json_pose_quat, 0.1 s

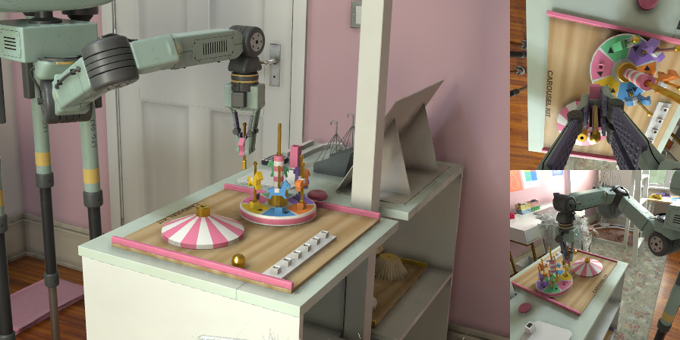R 563 264 938, 0 0 -100, 92 40 1, 13. Base. Camera 1714 -915 1364, -66 70 -28, 72 69 1
{"arm": {"position": [0.563, 0.264, 0.938], "rotation": [0.001, 0.546, 0.838, 0.002], "gripper": 0.013}, "base": [0.000, 0.000, 0.000]}

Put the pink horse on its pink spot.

{"arm": {"position": [0.557, 0.293, 0.911], "rotation": [-0.003, 0.603, 0.797, 0.004], "gripper": 0.000}}
